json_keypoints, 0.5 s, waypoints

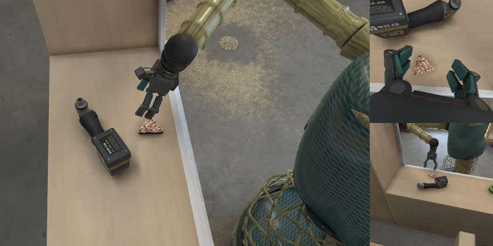R 638 226 888, 33 27 -90, 59 -81 -3, 90. Camera 144 818 1846, 30 -51 -81, -82 -57 5
{"arm": {"points": [598.4, 193.9, 996.9, 606.2, 270.5, 889.8, 670.3, 181.8, 887.0]}}

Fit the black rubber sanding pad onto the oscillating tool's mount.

{"arm": {"points": [592.9, 188.4, 993.1, 600.6, 264.3, 885.5, 664.9, 175.7, 883.3]}}
